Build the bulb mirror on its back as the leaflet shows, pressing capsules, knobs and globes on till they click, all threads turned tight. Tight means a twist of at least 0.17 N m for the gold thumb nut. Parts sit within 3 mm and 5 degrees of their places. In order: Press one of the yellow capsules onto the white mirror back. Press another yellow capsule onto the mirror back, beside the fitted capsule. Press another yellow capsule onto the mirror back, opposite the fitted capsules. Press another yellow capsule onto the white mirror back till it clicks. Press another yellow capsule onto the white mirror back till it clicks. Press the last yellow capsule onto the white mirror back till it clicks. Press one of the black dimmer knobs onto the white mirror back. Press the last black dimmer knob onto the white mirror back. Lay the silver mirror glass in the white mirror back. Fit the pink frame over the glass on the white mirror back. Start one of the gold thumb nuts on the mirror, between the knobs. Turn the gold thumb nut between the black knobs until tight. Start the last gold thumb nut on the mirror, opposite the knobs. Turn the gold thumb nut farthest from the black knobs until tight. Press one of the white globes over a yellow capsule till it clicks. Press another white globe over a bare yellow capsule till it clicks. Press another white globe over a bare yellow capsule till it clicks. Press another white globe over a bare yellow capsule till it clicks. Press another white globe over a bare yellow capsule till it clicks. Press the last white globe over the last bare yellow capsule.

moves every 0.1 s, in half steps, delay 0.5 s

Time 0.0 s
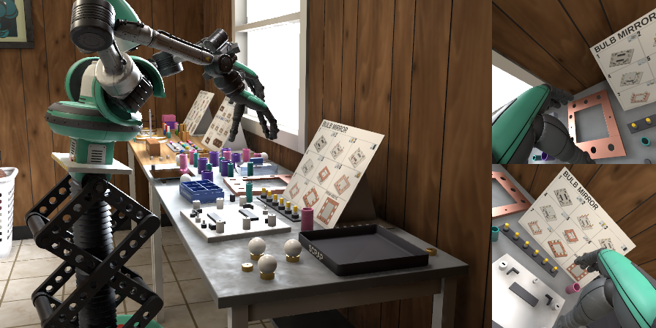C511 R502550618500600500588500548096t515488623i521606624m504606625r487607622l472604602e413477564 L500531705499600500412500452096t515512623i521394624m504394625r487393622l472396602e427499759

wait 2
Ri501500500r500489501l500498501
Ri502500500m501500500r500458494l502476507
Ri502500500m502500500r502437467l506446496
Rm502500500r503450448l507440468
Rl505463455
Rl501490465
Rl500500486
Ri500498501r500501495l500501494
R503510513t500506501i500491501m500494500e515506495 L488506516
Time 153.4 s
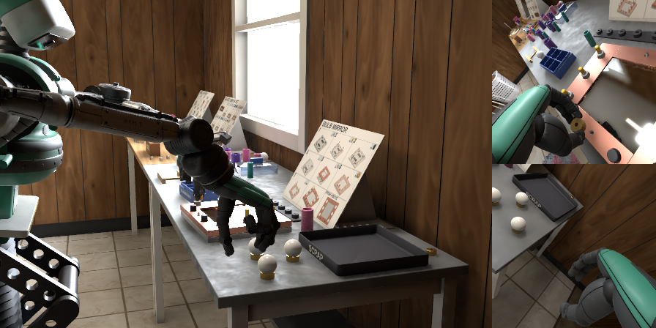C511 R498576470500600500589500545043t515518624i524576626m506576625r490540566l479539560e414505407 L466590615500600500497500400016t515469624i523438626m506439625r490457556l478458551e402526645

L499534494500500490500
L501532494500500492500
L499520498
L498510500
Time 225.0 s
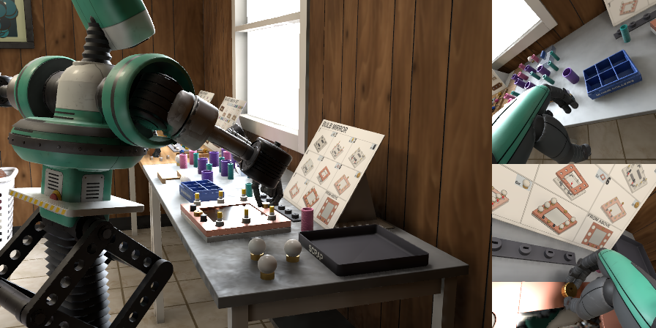C511 R515601633499600501594501467016t511529625i524560625m507560625r490542556l478542551e511550560 L414576696500600500420500440061t515491625i524415625m506416625r490459566l479461560e317519649

hold
hold
R502498499t504513497i499494499m500496499
R502496500t499501500i500499500m501500500
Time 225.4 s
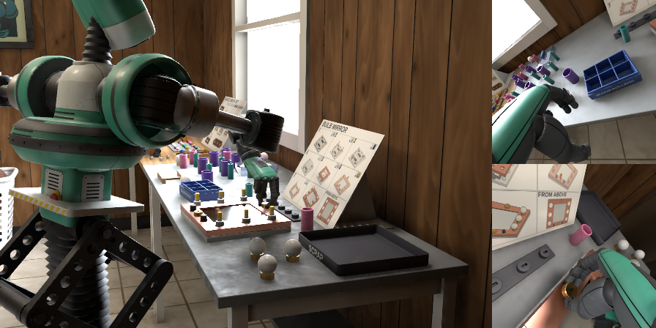C511 R515601632500600500555500417016t510530624i523561625m507561625r490542556l478542551e508538572 L414576696500600500420500440061t515491625i524415625m506416625r490459566l479461560e317519649

R500496500t499499500i500500499m500501500
R500494500500494500500t499499500i500501500m500502500e504482501
R502494500500456500500t500499500i500502500m500502500e520470486
R504496501500416498500t500498500i500503500m500503500
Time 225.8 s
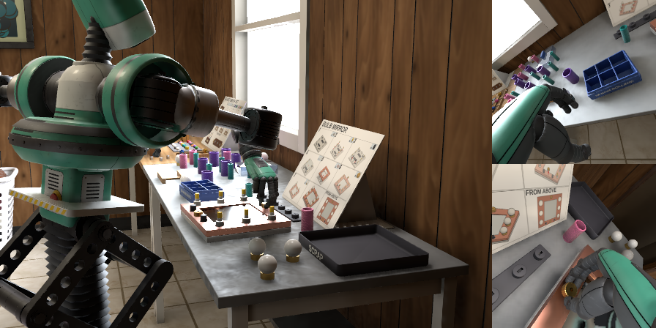C511 R515601632500600501553501415016t512529625i523561625m507560625r490542556l478542551e508538572 L414576696500600500420500440061t515491625i524415625m506416625r490459566l479461560e317519649

R503500497500396498500t502494499i500507499m500507499r500498502l500499501e545468449
R503500497502392500500t503495499i500506500m499506500r500498506l501498505
R504500499502392500500t503498499l500499504e545464432
R504498501500394500500t502501500l500499503
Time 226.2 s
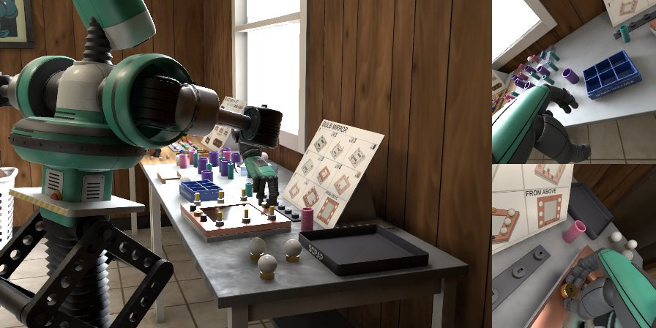C511 R515600632500600501557501418021t510527625i523563626m507562625r490542556l478542551e510534571 L414576696500600500420500440061t515491625i524415625m506416625r490459566l479461560e317518649

R504498501500394500500r500500502l500500502
R503498503502392500500t501502500r500500502e530472415
R504500501502392500500r500500502l501500502
R504498501502394500500r500500502e516476424
